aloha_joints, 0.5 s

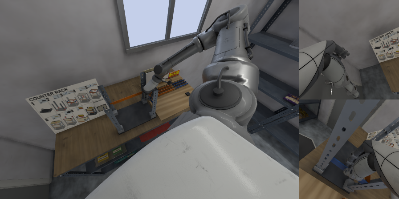R joints 71 88 -105 121 120 -25 -63, 447 -357 998, -1 -2 -100, 19 98 -2, 0, tips 17 42 134, 25 57 135, 7 56 134, -12 55 131. L joints 44 95 -8 120 90 -87 42, 536 441 1434, 0 0 -100, -100 0 0, 104, tips 9 10 133, 25 -112 135, 7 -113 135, -11 -113 131. Torso joints 901. Base. Head -42 53. Camera 110 -49 1591, 44 -40 -80, -67 -74 0
[0.763, 1.663, -0.141, 2.101, 1.573, -1.512, 0.733, 1.00, 0.009, 0.010, 0.133, 0.025, -0.112, 0.135, 0.007, -0.113, 0.135, -0.011, -0.113, 0.131, 1.233, 1.533, -1.837, 2.112, 2.086, -0.436, -1.097, 0.00, 0.017, 0.042, 0.134, 0.025, 0.057, 0.135, 0.007, 0.056, 0.134, -0.012, 0.055, 0.131, 0.901, 0.000, 0.000, 0.000, -0.732, 0.927]

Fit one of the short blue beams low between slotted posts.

[0.762, 1.664, -0.140, 2.101, 1.574, -1.511, 0.733, 1.00, 0.009, 0.010, 0.133, 0.025, -0.112, 0.135, 0.007, -0.113, 0.135, -0.011, -0.113, 0.131, 1.202, 1.497, -1.841, 2.090, 2.065, -0.404, -1.096, 0.00, 0.014, 0.055, 0.129, 0.023, 0.049, 0.132, 0.006, 0.053, 0.133, -0.011, 0.052, 0.129, 0.901, 0.000, 0.000, 0.000, -0.731, 0.927]
